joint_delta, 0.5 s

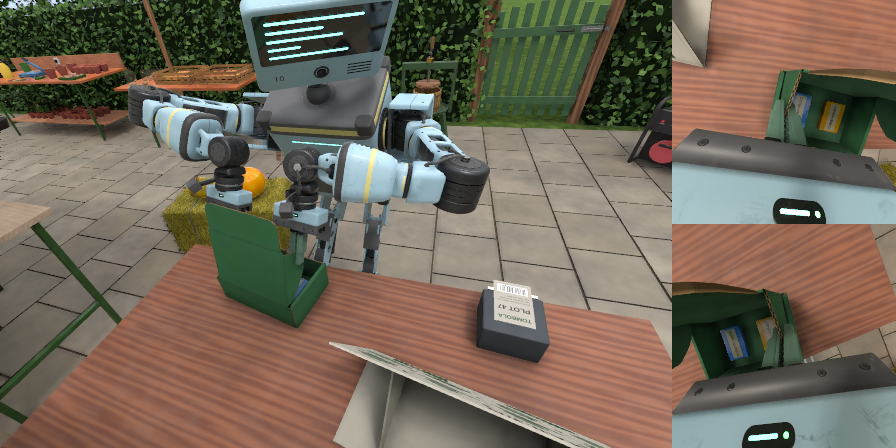R joints 149 32 -110 119 -93 76 -83, 491 -126 174, 38 -6 -92, -19 -98 -1, 3. L joints 124 30 -82 112 75 -91 74, 522 84 177, 38 -6 -92, -11 -99 1, 3. Torso joints 367. Base. Camera 944 380 657, -72 -33 -62, -35 93 -9

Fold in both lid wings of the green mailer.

R474448406637193547763502 L434551423665196554642502 B500500500
